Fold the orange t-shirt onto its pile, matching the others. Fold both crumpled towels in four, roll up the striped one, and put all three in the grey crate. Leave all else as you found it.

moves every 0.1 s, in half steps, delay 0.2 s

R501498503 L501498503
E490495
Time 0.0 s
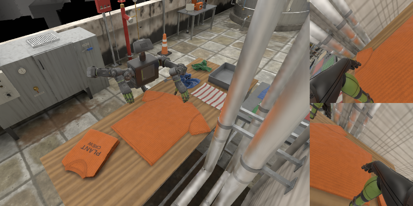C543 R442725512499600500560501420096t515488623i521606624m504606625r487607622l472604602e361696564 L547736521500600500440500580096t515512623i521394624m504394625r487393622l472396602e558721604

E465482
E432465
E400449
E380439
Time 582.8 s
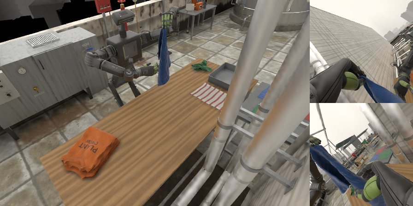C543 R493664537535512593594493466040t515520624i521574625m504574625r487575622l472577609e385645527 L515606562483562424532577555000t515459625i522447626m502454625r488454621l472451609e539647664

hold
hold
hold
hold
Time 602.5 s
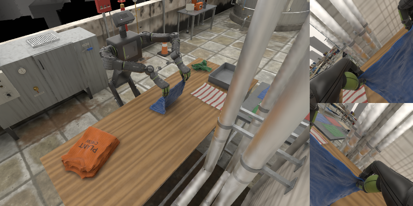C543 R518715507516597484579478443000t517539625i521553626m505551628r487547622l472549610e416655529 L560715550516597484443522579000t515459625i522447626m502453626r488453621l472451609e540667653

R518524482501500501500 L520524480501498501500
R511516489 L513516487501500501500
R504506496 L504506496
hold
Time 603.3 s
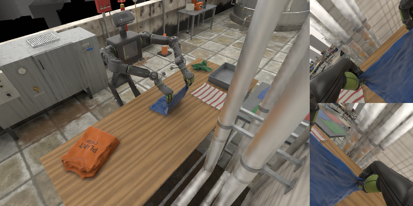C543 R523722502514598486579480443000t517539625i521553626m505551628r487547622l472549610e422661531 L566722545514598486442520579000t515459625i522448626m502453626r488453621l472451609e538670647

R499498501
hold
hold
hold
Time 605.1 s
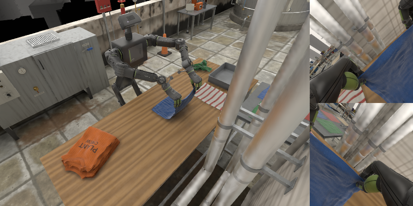C543 R536722489515598486579480443000t517539625i521553626m505551628r487547622l472549610e434660518 L578721533514598486442520579000t515459625i522448626m502453626r488454621l472451609e551670636

hold
hold
hold
hold
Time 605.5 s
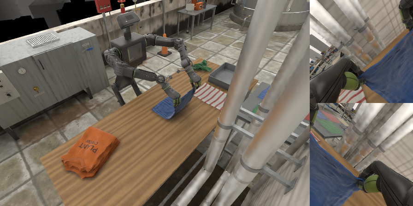C543 R536722489514598486579480443000t517539625i521553626m505551628r487547622l472549610e435661519 L578722532514598486442519579000t515459625i522448626m502453626r488453621l472451609e550671635

hold
hold
hold
hold
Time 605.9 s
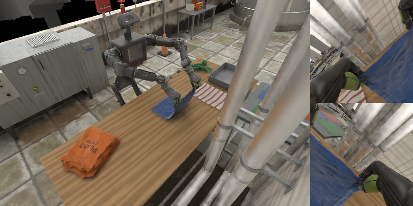C543 R536722489514598486579480443000t517539625i521553626m505551628r487547622l472549610e435661518 L578722533514598486442520579000t515459625i522448626m502453626r488454621l472451609e551670635

hold
hold
R496496504 L496496504
R487494510499500499500 L489494511499500499500
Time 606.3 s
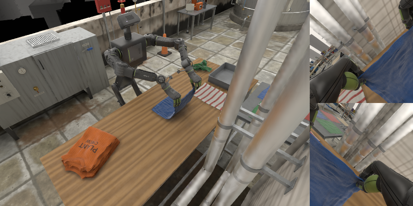C543 R536722489514598486579480443000t517539625i521553626m505551628r487547622l472549610e435661518 L578722532514598486442519579000t515459625i522448626m502453626r488454621l472451609e550670635

R477494517 L480494520
R466494526497500497500 L470494533497500497500
R459496533496500496500 L463494540496500496500
R456498535496502496500 L460496542496500496500
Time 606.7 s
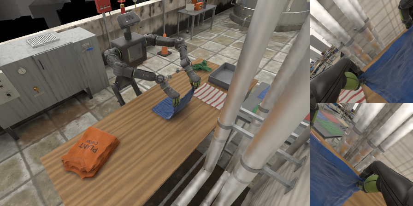C543 R534722491515598485579479443000t517539625i521553626m505551628r487547622l472549610e432660517 L576722534515598486442520579000t515459625i522448626m502453626r488454621l472451609e551670637

R462500535497502497500 L462500538496500496500
R465508533496500496500e475502492 L465508535496500496500e507506530
R466518531496500496500e479504493 L469518534494500494500e510510527
R466528531494500497500e480520492 L470526533494500494500
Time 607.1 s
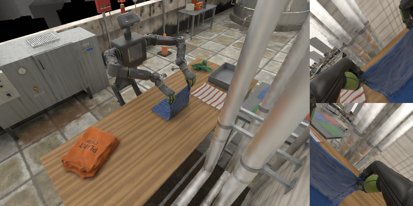C543 R526721498518597482578475443000t517539625i521553626m505551628r487547622l472549610e423659514 L568721542518597482443525578000t515459625i522447626m502453626r488453621l472451609e554671646

R466536531493500496500e483530492 L470534533496500496500
R468540530494500494500 L469540531496500496500
R468544530494500494500 L469542531494500494500
R469546528496500496500 L472544531494500494500
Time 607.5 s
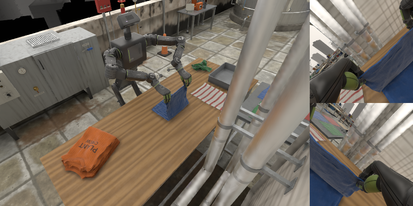C543 R518728505523595477577468444000t517539625i521553626m505551628r487547622l472549610e417664512 L561728550522595478444531577000t515459625i522447626m502453626r488453621l472451609e556676653

R470546530496500496500 L472544531494500494500
R469544528493500496500 L470542530494500494500
R469542528493500496500e493532499 L470540530496500496500e496530510
R469538528496500496500e494528500 L470538530496500496500e497524511
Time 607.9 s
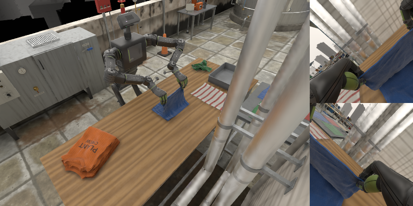C543 R513737511526593474575464445000t517539625i521553626m505551628r487547622l472549610e415671511 L555737555526593474446536576000t515459625i522447626m502453626r488453621l472451609e556682657

R470536527496500496500e492530500 L472536531496500496500
R470538527496500496500e493534501 L472536531496500496500
R472538528 L472536528496500496500
R470538527496500499500 L472538528497500497500
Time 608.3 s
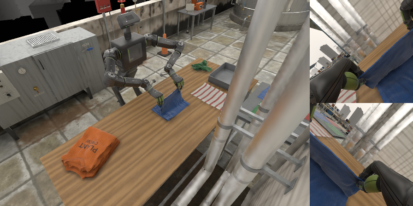C543 R506746517530591470574458447000t517539625i521554626m505551628r487547622l472549610e412680511 L548747562530591470447541574000t515459625i522447626m502453626r488454621l472451609e555690660

R470538527494498497500 L472538528497500497500
R470540527496498496500 L473538530496500496500
R472538525496500496500e499532507 L472536528496500496500
R477530520 L477530523497500497500
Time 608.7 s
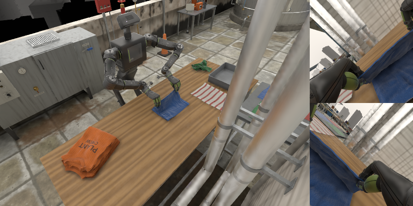C543 R500755523532589468573455449000t517540625i521554626m505552628r487547622l472549610e410688512 L543755568532589468448545573000t515459625i522447626m502453626r488453621l472451609e553698663

R486520514497500497500 L484520516
R492512508499500499500 L493510510499500499500
hold
hold
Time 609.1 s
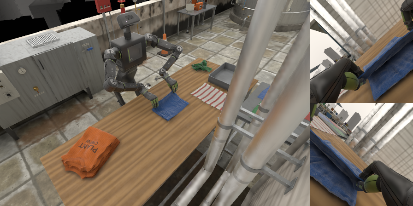C543 R496761527535588466572452449000t517540625i521554626m505552628r487547622l472549610e410692513 L538761572534588466449547572000t515459625i522447626m502453626r488454621l472451609e551702664

hold
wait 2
R497502500 L497502503
R496508501 L494508506
R494514503 L492514508
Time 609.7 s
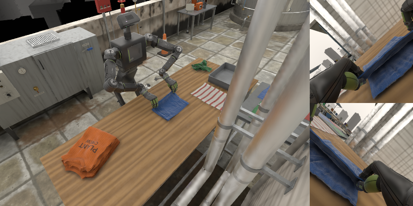C543 R495762527534588466572452449000t517540625i521554626m505552628r487547622l472549610e410693513 L538762572534588466449548572000t515459625i522447626m502453626r488453621l472451609e551702664

R493516504 L492518511e497506497
R492520506 L490520513
R493520504 L492518511
R496516504 L493516510
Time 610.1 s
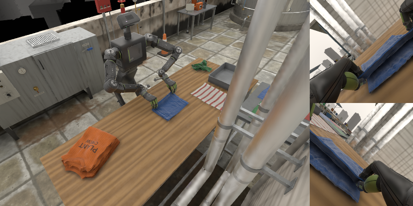C543 R494766528534588466572452449000t517540625i521554626m505552628r487547622l472549610e410695514 L536766574534587466450548572000t515459625i522447626m502453626r488453621l472451609e550704664

R496510504e508504503 L496510507
R496504501 L497504506
R499500499
hold
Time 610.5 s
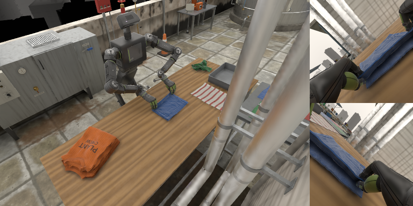C543 R493768529534588466572452449000t517540625i521554626m505552628r487547622l472549610e411697514 L535768576534587466450548572000t515459625i522447626m502453626r488453621l472451609e549706665

L500498500
Rt502534483 Lr500499500
Rt501525488i499487494m499492494r500504500l500504500 Lt503478490i498514494m502503497r500496500l499496500
Rt499506496i500501499m499503497r501505499l499510500 Lt501496497i499500498m501492499r499489501l499492501
Rt498492499i500509500m499513500r499518502l500516500 Lt500509500i499490500m501489499r500487501l500489500
Rt498490499i500509499m500511499r500514501 Lt500512501i498490499m501485501r500491500l502492500
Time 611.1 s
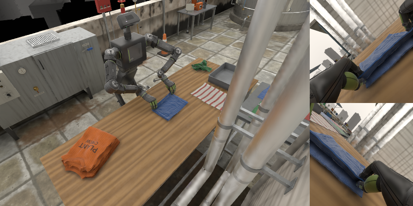C543 R493769529534588466572452449000t517540625i521554626m504551627r487549622l472551609e411697514 L535769576534587466449548572000t515459624i523447626m503452626r488451621l472449609e549706665

Rt498488501i500508499m500510499r500509499 Lt499513501i499491499m501488501r500493499l501492499
Rt499495501i500503500m500503499 Lt500505500i500497499m501494500l500494500
Rm500501500 Lm500499500r500497500
Ri500499500m500499500 Lt500499500i500501500m500501500
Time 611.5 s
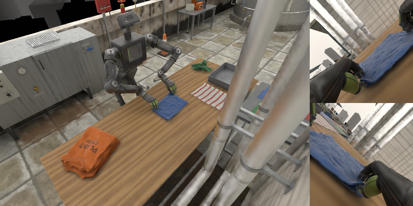C543 R493769529534588466572452449019t515530624i521564625m504564625r487563622l472565610e411697514 L535769576534588466449548572020t515470625i521436625m504436626r487438621l473437609e549706665

hold
Rt501501500
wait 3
R490498510l500501500 L490498513r500499500
R479496518t500498499i500502500m500501500r500502500l500502500 L480496523t500501500i500499500m500499500r500498500l500498500
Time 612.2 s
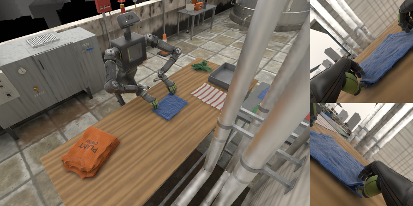C543 R493769529534588466572452449018t515530625i521563625m504564625r487564621l472566610e411697514 L535769576534588466449548572019t515470624i521436625m504436625r487437621l473434609e549706665

R469492523501502501500 L477494528501498501500
R466488523504502504500t500496500i500504500m500504500r500504500l500504500 L483488528503496506500t500504500i500496500m500496500r500496500l500496500
R469482514510506507500e487484493 L492480523507494510500e508482508
R473474504516508510500t500495500i500504500m500505500r500505500l500505500 L501474518511492514500t500505500i500495500m500495500r500495500l500495500e513472504
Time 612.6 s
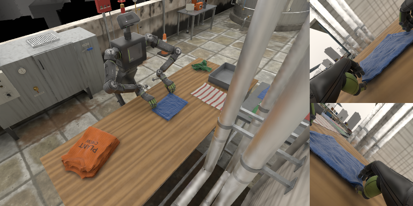C543 R488767533533589467572454448023t515528624i521566625m504565625r487566621l472568610e408697514 L531767581533589467447546572022t515472625i521435625m504435625r487434622l473432609e549707668

R475466494517510511500i500503500 L509468517513490516500
R472460489517510511500t500495500i500505500m500505500r500505500l501505500 L511460517511490517500t500505500i500495500m500495500r500495500l500495500
R467452484517510514500 L514450520513490518500r500497500
R467446482516510513500t500496500i500504500m500503500r500503500l500503500 L517446520511492517500t500504500i500497500m500496500r500497500l500497500
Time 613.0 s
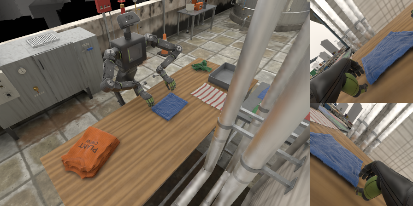C543 R482761533523594476571467438033t515523624i521571625m504571625r487572621l472574610e403690512 L532761585524594477438533571033t515477624i521429625m504429625r487428622l473426609e552700670

R475452483514508508500i500502500e465452493 L516454516510494513500m500498500l500498500
R482464484511506506500 L513464513508494508500
R490480490 L506480508504496504500
R496492499501502501500
